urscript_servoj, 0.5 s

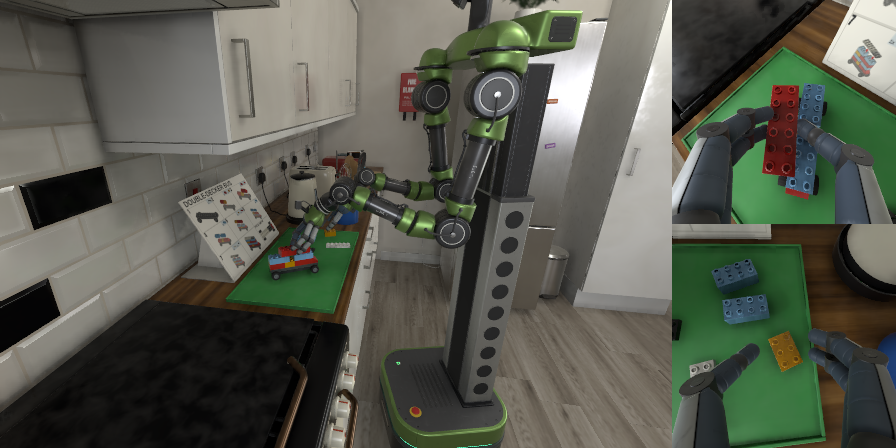R joints -2 -20 125 26 -67 90, 471 -201 973, 55 -25 -80, -26 -96 12, 54, tips 0 -36 145, 12 35 147, -12 35 147. L joints -16 3 110 6 -65 110, 609 136 1025, 57 38 -73, 39 -90 -17, 24, tips 0 20 144, 12 -20 146, -12 -21 146. Torso joints 729. Base. Camera 558 1092 1460, -8 -93 -35, -100 9 0
servoj([-0.0288, -0.3414, 2.1848, 0.4621, -1.1685, 1.5651]) # right
rq_move(147) # right
set_thumb([0.000, -0.036, 0.145]) # right
set_index([0.012, 0.035, 0.147]) # right
set_middle([-0.012, 0.035, 0.147]) # right
servoj([-0.2767, 0.0536, 1.9269, 0.0986, -1.1416, 1.9208]) # left
rq_move(207) # left
set_thumb([0.000, 0.020, 0.144]) # left
set_index([0.012, -0.020, 0.146]) # left
set_middle([-0.012, -0.021, 0.146]) # left
set_torso([0.729])
set_base([0.000, 0.000, 0.0000])

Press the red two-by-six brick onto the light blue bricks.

servoj([-0.0242, -0.3457, 2.1831, 0.4599, -1.1638, 1.5645]) # right
rq_move(146) # right
set_index([0.012, 0.034, 0.147]) # right
set_middle([-0.012, 0.034, 0.147]) # right
servoj([-0.3372, 0.0235, 1.9370, 0.1256, -1.1215, 1.8446]) # left
rq_move(237) # left
set_thumb([0.000, -0.006, 0.132]) # left
set_index([0.012, 0.003, 0.136]) # left
set_middle([-0.012, 0.003, 0.136]) # left
set_base([0.000, 0.000, -0.0003])
